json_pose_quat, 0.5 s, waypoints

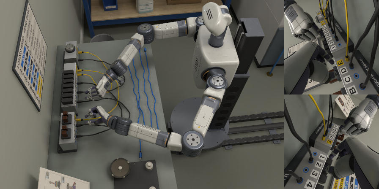R 733 191 117, 95 8 -31, -9 100 0, 9, tips 15 30 124, 15 64 126, 7 44 74, -10 40 66, -21 39 59. L 721 337 114, 95 9 -31, -9 100 0, 9, tips 15 -29 125, 15 -64 125, 6 -43 72, -10 -40 64, -21 -39 58. Base. Camera 443 1031 1322, 0 -57 -82, -100 3 -2
{"right": {"position": [0.733, 0.191, 0.117], "rotation": [0.589, -0.036, 0.807, 0.024], "gripper": 0.009, "thumb": [0.015, 0.030, 0.124], "index": [0.015, 0.064, 0.126], "middle": [0.007, 0.044, 0.074], "ring": [-0.010, 0.040, 0.066], "little": [-0.021, 0.039, 0.059]}, "left": {"position": [0.721, 0.337, 0.114], "rotation": [0.587, -0.038, 0.808, 0.026], "gripper": 0.009, "thumb": [0.015, -0.029, 0.125], "index": [0.015, -0.064, 0.125], "middle": [0.006, -0.043, 0.072], "ring": [-0.010, -0.040, 0.064], "little": [-0.021, -0.039, 0.058]}, "base": [0.000, 0.000, 0.000]}

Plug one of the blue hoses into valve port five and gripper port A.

{"right": {"position": [0.731, 0.191, 0.118], "rotation": [0.588, -0.036, 0.808, 0.024], "index": [0.015, 0.065, 0.126]}, "left": {"position": [0.718, 0.338, 0.117], "rotation": [0.586, -0.038, 0.809, 0.025], "thumb": [0.015, -0.030, 0.124], "index": [0.015, -0.063, 0.125], "middle": [0.007, -0.043, 0.073], "ring": [-0.010, -0.040, 0.066], "little": [-0.021, -0.039, 0.059]}}
